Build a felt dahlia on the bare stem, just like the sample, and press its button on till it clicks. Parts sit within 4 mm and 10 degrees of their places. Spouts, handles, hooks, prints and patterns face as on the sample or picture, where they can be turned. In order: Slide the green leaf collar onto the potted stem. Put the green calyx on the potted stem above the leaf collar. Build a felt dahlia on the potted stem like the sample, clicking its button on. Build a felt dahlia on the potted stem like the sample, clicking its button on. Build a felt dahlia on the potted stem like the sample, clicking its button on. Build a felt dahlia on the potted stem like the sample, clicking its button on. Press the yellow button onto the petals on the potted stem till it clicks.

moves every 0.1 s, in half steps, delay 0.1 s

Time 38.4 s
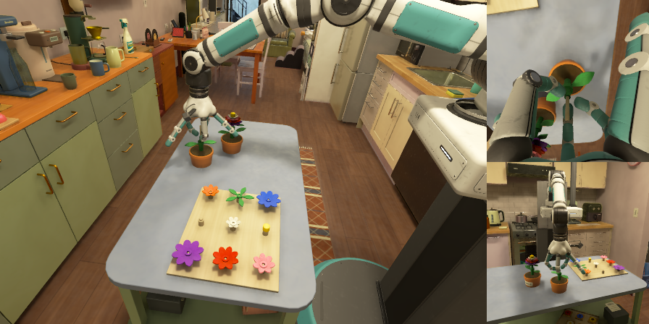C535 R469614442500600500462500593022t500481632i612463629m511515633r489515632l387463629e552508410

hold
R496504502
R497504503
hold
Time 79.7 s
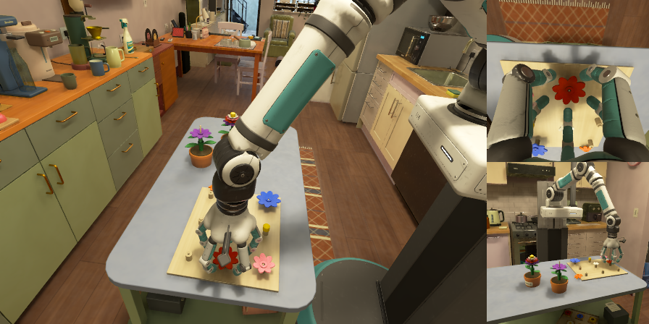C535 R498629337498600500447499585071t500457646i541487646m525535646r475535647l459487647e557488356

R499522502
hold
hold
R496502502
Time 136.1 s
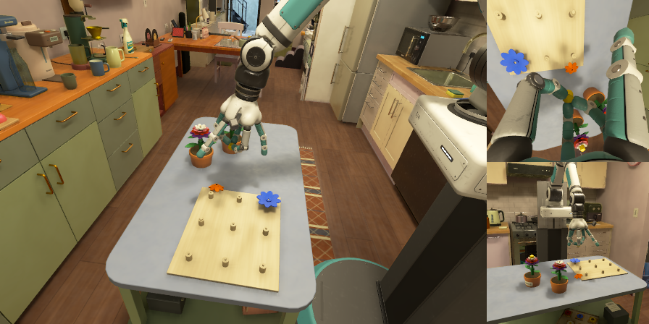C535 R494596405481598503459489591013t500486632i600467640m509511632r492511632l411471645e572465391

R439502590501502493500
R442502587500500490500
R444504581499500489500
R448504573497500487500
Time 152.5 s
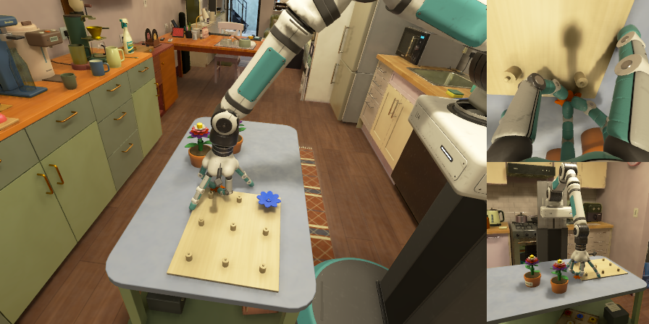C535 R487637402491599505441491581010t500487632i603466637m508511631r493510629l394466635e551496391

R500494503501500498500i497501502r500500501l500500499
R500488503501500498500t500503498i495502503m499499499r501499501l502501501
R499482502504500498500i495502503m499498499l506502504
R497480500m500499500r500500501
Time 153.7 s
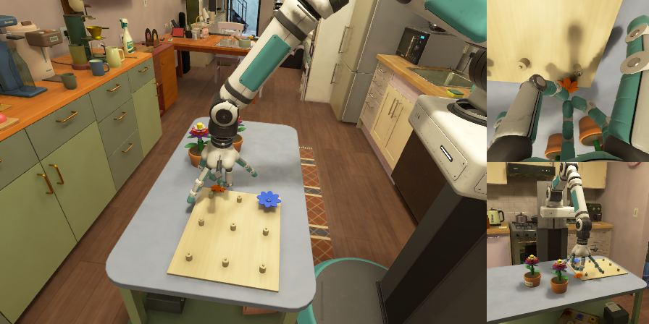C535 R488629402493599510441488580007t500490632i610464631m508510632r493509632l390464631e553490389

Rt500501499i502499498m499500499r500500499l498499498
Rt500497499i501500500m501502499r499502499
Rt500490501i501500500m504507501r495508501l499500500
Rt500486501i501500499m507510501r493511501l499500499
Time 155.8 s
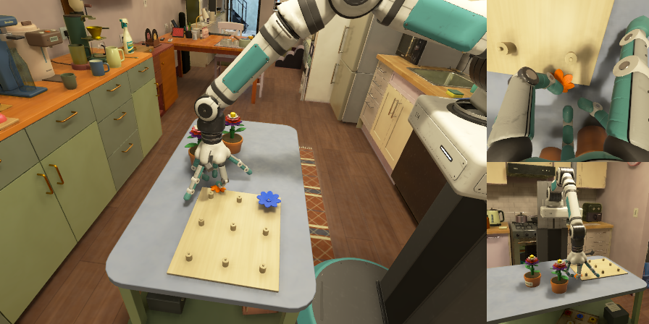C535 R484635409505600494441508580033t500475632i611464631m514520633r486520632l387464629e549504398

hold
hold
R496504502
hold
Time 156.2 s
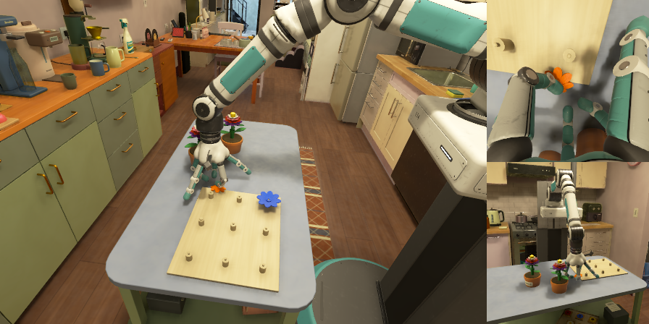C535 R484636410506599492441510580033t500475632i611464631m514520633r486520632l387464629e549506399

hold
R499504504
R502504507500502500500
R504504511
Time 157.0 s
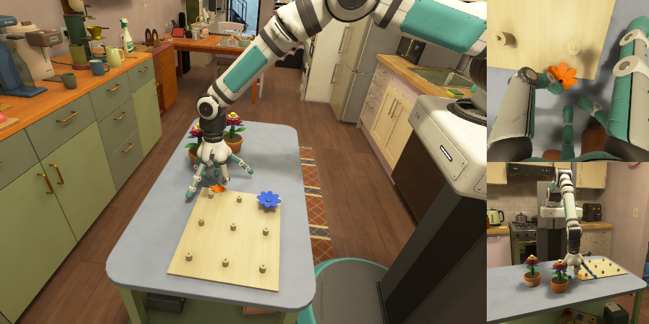C535 R486637413506600492443510582033t500475632i611464631m514520633r486520632l387464629e550504401

R518510528500506500500
R521508531500508497500
R523504529500508497500
R524504530500508500500
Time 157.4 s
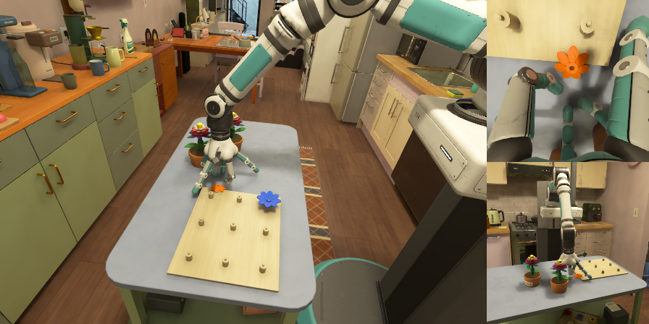C535 R491637418506599492447510584033t500475632i611464631m514520633r486520632l387464629e551503404

R523504532500508500500
R523504532500508500500
R523504532500508500500
R524504530500508500500
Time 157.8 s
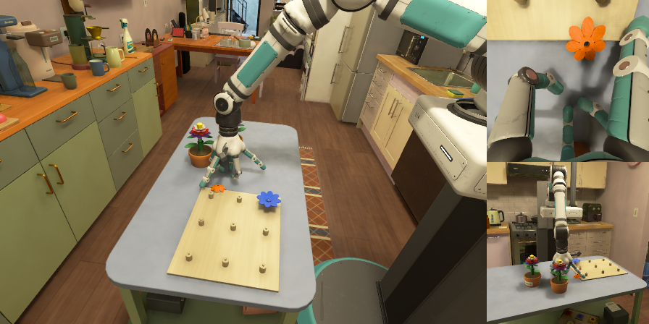C535 R497638425505599491453510588033t500475632i611464631m514520633r486520632l387464629e554499409

R524504530500508500500
R521504528500508500500
R520504526500508500500
R518504525501506498500
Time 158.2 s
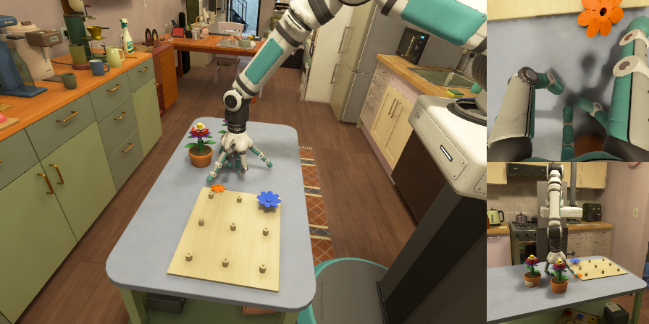C535 R503638431504600491459510591033t500475632i611464631m514520633r486520632l387464629e556497413

R515502523501506498500
R513504519
R510504513498504499500
R507504511
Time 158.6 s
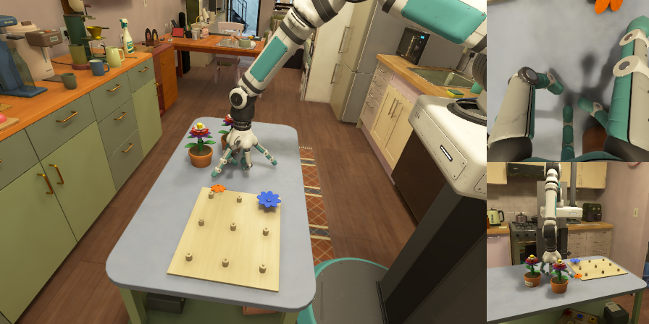C535 R507638435504600491462510592033t500475632i611464631m514520633r486520632l387464629e558497415

R504504508500502500500
hold
hold
hold
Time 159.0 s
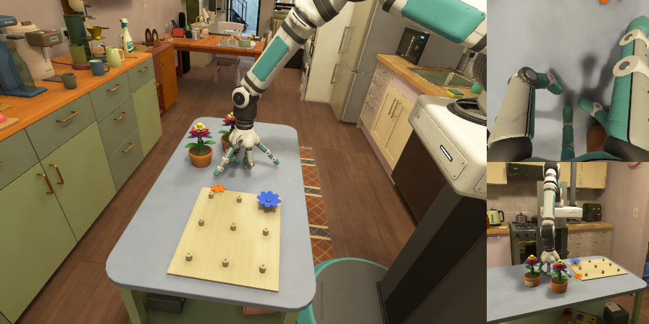C535 R508638436504599491464510593033t500475632i611464631m514520633r486520632l387464629e558496416

hold
R501496493507500504500
R504488483516500506500
R509480474522500508500
R511478468525500510500
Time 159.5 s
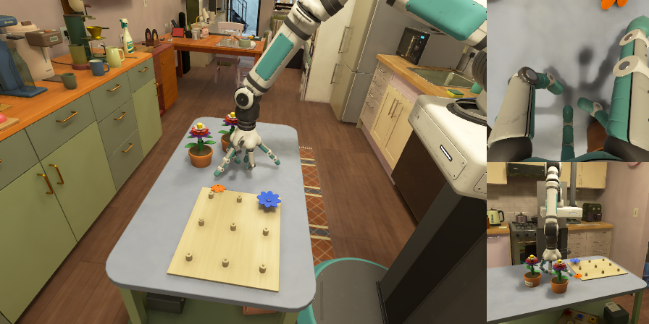C535 R509635433500600501464499593033t500475632i611464631m514520633r486520632l387464629e559490410

R510480472524500509500
R507486479518500507500
R502496488510500503500
hold
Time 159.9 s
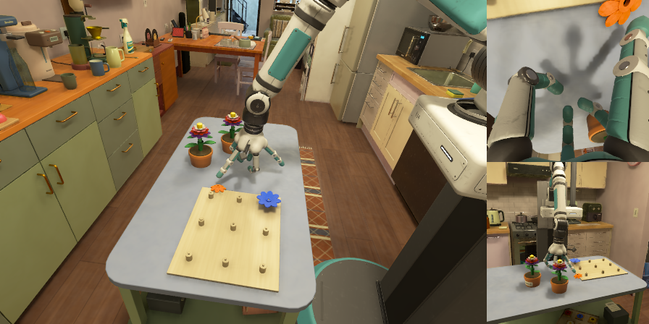C535 R510631428495599515464484592033t500475632i611464631m514520633r486520632l387464629e560483403

hold
hold
R493498496497498500500
R486492486497496500500
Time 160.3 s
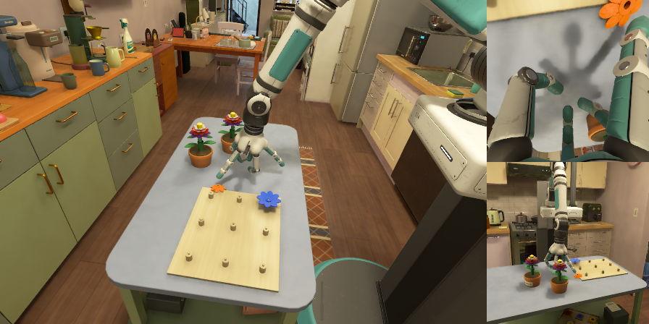C535 R510631428495599514463485592033t500475632i611464631m514520633r486520632l387464629e560483403

R473486473497492500500
R464484462496488499500
R457486452496484499500
R454490446494484498500
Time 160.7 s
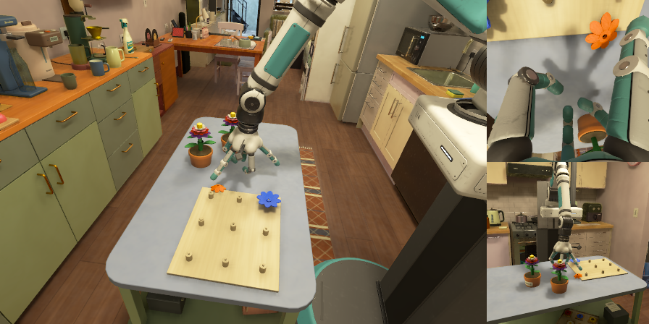C535 R504627421494599512457487589033t500475632i611464631m514520633r486520632l387464629e560482400

R450496444493484499500
R452506445494484501500
R457514452494486501500
R462518458494488501500
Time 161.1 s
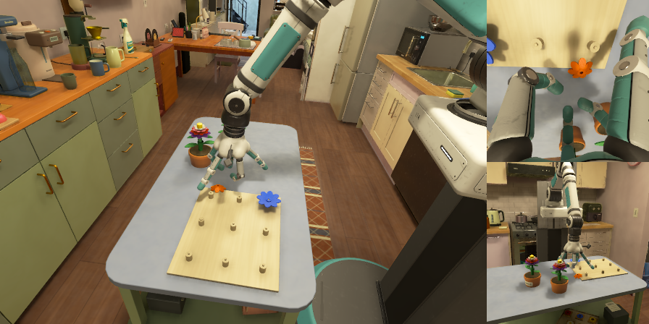C535 R494626409493599507447490584033t500475632i611464631m514520633r486520632l387464629e557484394

R471518469494490501500
R482516480497492500500
R489508494
R496506499
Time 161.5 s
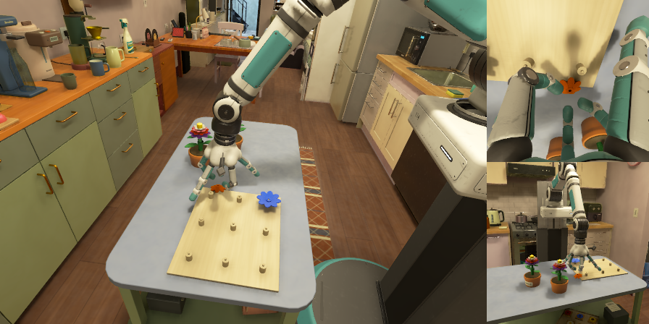C535 R489629402492600505441492580033t500475632i611464631m514520633r486520632l387464629e554489391

hold
hold
R499506502500504500500
R499510502498508499500
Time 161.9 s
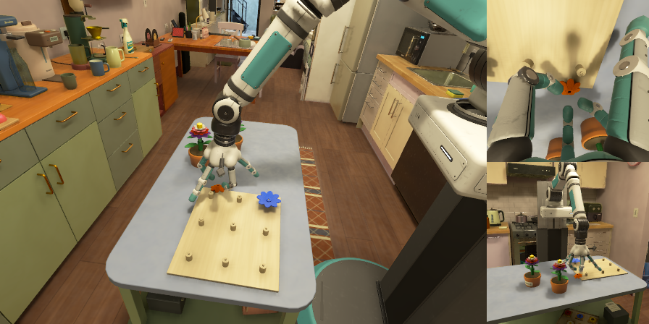C535 R489629402492600504441492581033t500475632i611464631m514520633r486520632l387464629e554489391

R497516500498512499500
R496520502500518500500
R496524499500520500500
R497526497501518498500
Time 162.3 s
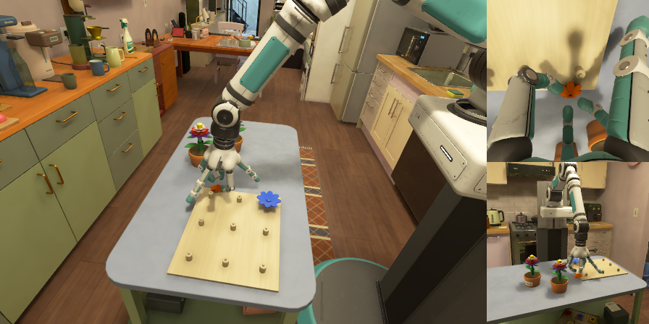C535 R489632402493600505451492587033t500475632i611464631m514520633r486520632l387464629e553491391

R497524500501518498500
R497522500500518500500
R497518500500514500500
R497512500500510500500
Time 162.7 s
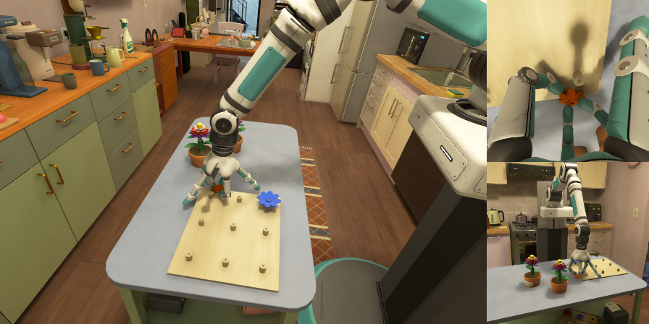C535 R489637401494600506463492592033t500475632i611464631m514520632r486520632l387464629e551495390

R499512502
R499510502r499500501
Rm500501501
Rr499501502
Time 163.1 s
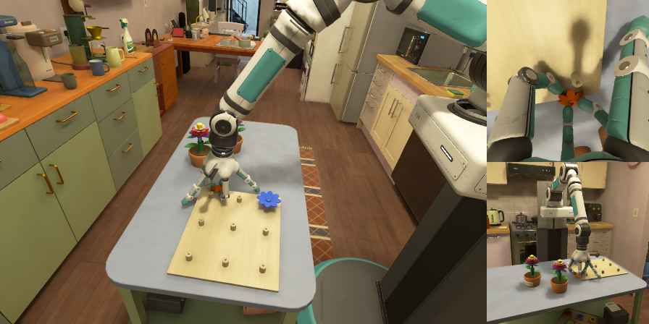C535 R488637401494600507466492594033t500475632i611464631m514519632r486520631l387464629e551496390

Rt500502500i502499498r500500502
R499508504t500505500r502497501
R498508509t500508500r504494501
R497508510t500510500r499501501
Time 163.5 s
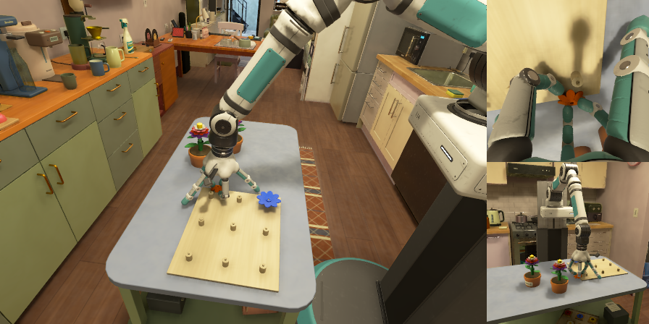C535 R488637402495600507466492594030t500478632i611464631m514520632r487518631l387464629e551496390

R495508509t500504500m500499500r500501501
R494508508t500502497i500500499m497496498r502499499l502500502
R495506509i498500501l504501504
R495506509i498500502l505501504
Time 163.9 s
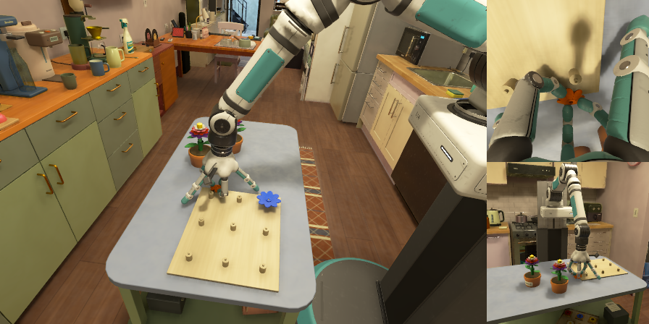C535 R488637403495600507466492594025t500483632i610464632m514519632r487517632l388463630e551496391

R496506507m499499500r501498500l505502505
hold
R498506506i501500499l503501503
Rl500500499
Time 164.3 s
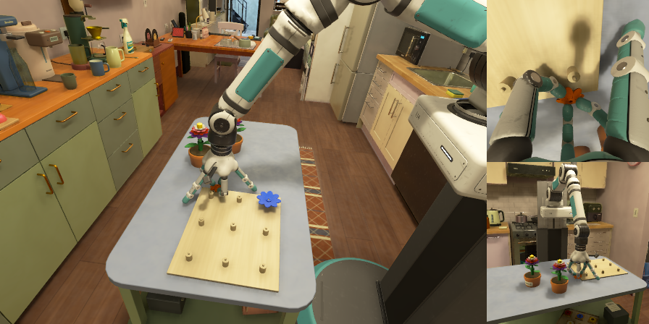C535 R488637404495600507466492594023t500482631i607465634m513517631r488516631l393465635e551497391

hold
R497506503
Rt500501500r500498499
hold
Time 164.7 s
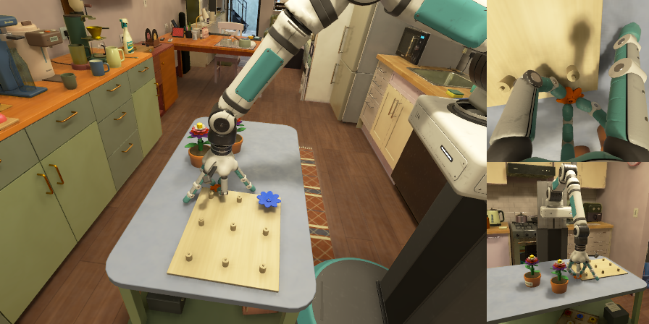C535 R488637404495600506466492594023t500483631i605466636m513517631r488516631l396466637e551497391

R497502503t500501501l496499497
R500500503t500501500i502499498m499499499r501499499
R502494504i501500499m498498499r502499499l498499498
R501490506i499500500m499499500r501500500l501500501
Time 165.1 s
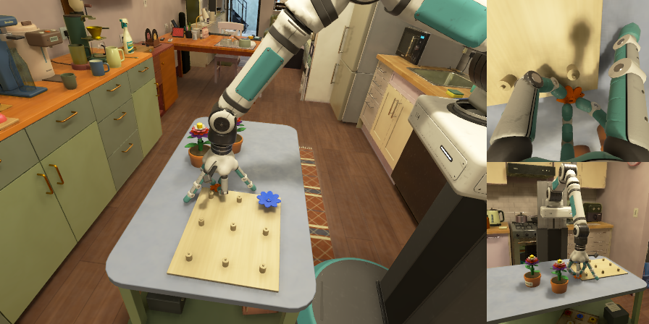C535 R488637404495600506466492594021t500484631i604466637m512516631r489514631l394465635e551496392

R501490506m499499500
R505492507t500499502i510497491m501501502r499501502l493498494
R508496509t500503502m499498502r502498502
R511498512m497495502
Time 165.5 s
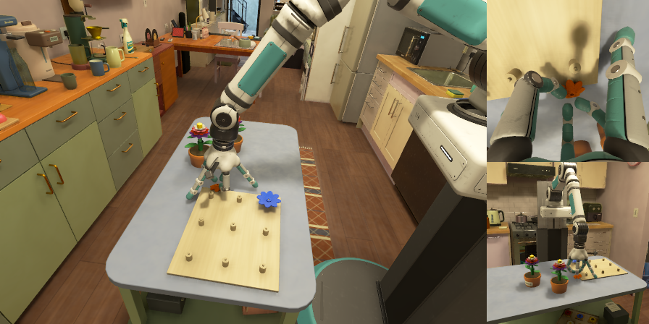C535 R489634405495600506466492594021t500483632i603466638m512516632r489515632l392465634e552494392

R514498517t500504500m497496500r503497500l497499497
R518498520t500504500m496495499r503496500
R517500517m497496499r503496500
Rt500502499i504499496m498498499r501499499l499500499
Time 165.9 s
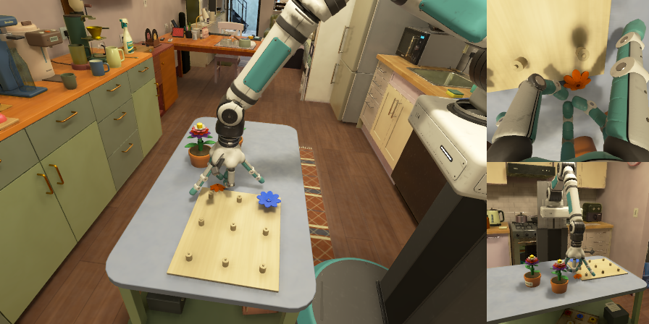C535 R494633409495600506465492594009t500489632i608465634m508510633r493510633l389464631e554490394

Rt500501500i505498495m499499500r501499500
Rr501499499
R499502502t500498500m501501500r500501500l497499497
R496498502497500497500t500490501i502499498m505507501r495507501
R490492500494498498500t500481501i502499498m509514501r490513501
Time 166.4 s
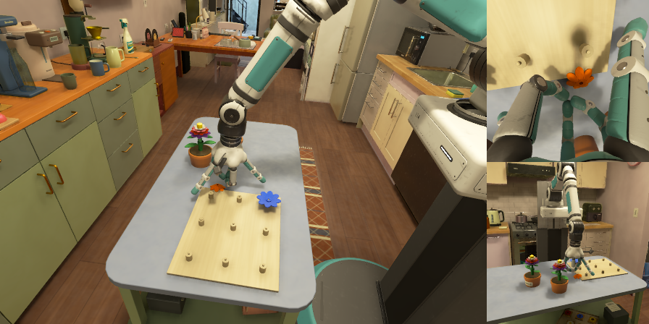C535 R494633409495600506465492594009t500489632i609464633m508510633r493510632l389464631e554490394

R487490497491498495500t500481501m510515501r489515501
R487490497489498494500m508511500
R485492496489498494500i504499496
R483498496489498494500
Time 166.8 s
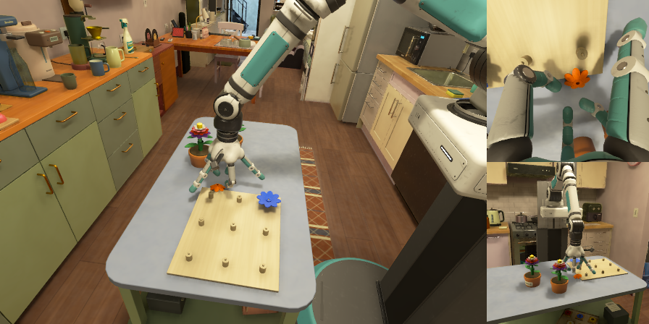C535 R492630408498600501464499593043t500469633i608464633m517524633r483524633l389464631e554490395

R481506495488498493500
R482514493488498493500
R484516494489498494500
R487518497491498495500
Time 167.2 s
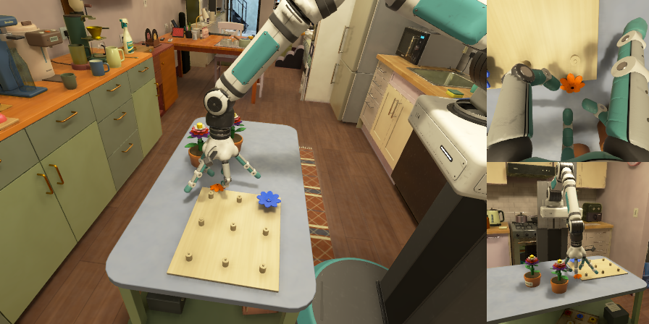C535 R489630406503600492463508593049t500468633i609464633m519526633r481526634l388464630e552495397

R490516500493500496500
R494512501
hold
R496504502
